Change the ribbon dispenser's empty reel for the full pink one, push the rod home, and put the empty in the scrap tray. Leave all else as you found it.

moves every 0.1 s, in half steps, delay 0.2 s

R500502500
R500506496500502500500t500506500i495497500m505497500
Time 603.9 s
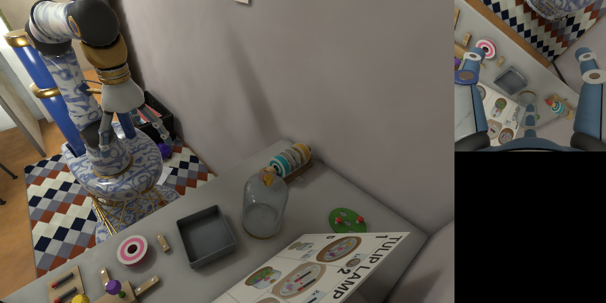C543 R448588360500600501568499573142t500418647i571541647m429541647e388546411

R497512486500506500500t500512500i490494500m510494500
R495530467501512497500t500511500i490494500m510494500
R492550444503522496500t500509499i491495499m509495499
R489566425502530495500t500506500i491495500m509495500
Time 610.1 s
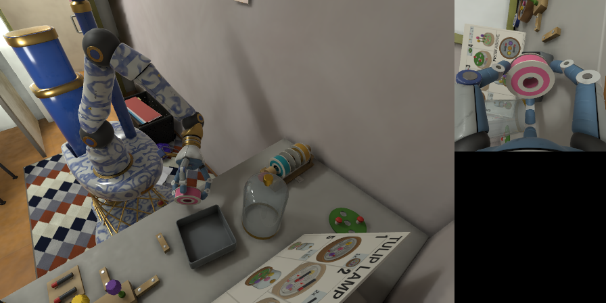C543 R476634349502528404509596528070t500457646i537521646m463521646e420554412

R508522503
R500508500498498501500
R497502499
hold
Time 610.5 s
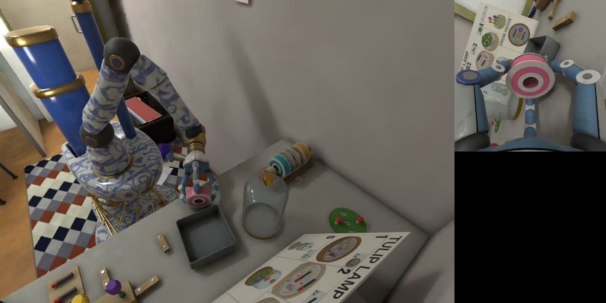C543 R481639352511517402499599517070t500457646i537521646m463521646e431560413

hold
hold
hold
R499502498
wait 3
R500510500
R500518500498500501500
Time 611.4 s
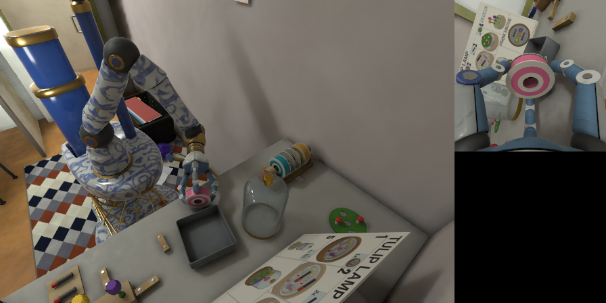C543 R481639351511517402499598517070t500457646i537521646m463521646e430560413

R500520500
R498518501t500508499i490494498m510494498
Rt500503500i497498500m504498500
R500506500t500499500i501500500m499500500
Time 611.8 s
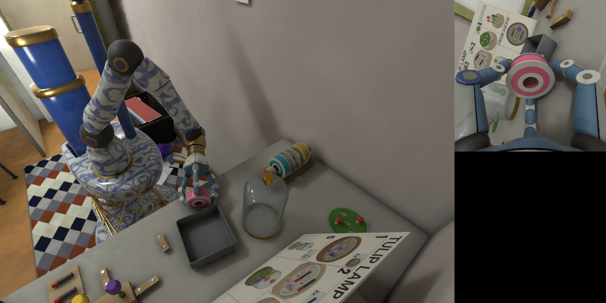C543 R481642351511517402498599516070t500457646i537521646m462521646e433562413

Rt500499500i501501500m499501500
Rt500498500i501501500m499501500
Rt500498500i502501500m498501500
Rt500495500i504503500m496503500
Rt500492500i507504500m493504500
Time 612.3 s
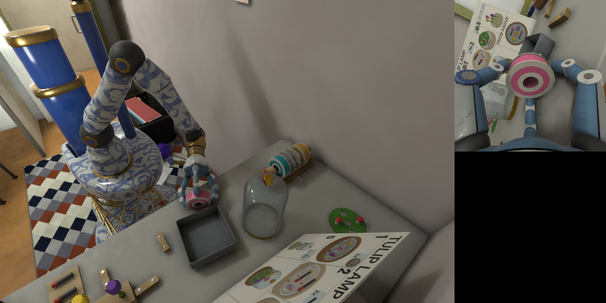C543 R481643351511517402498599516075t500454647i539522647m461523647e434563413

Rt500494500
hold
hold
hold
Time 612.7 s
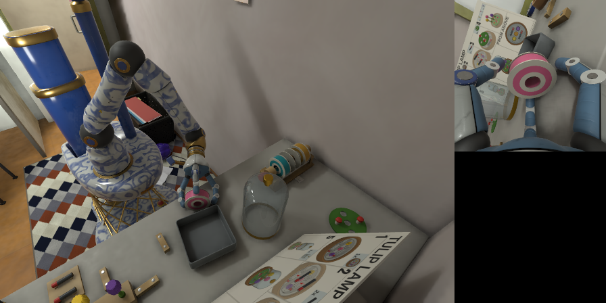C543 R481643351511517402498599516090t500447647i546526647m454526647e434563413

R496496524
R495486547
R496466554
R502454544503502496500t500503500i498499500m502499500
R522454536510508484500t500508500i493496500m507496500
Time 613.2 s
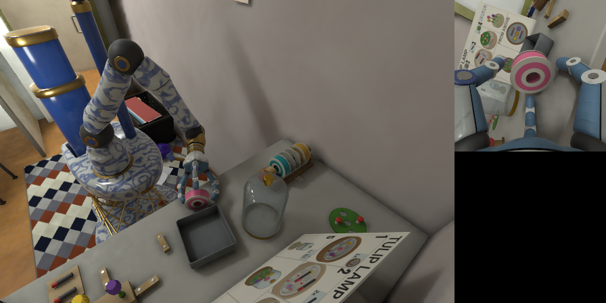C543 R480641356511517402498599516091t500447647i546526647m454527647e432562415

R547466532520516472500t500512500i490494500m510494500
R580474534531526455500t500512500i490494500m510494500
R602478538540532442500t500512500i489494500m510494500
R613478542546534435500t500512500i489494500m511494500
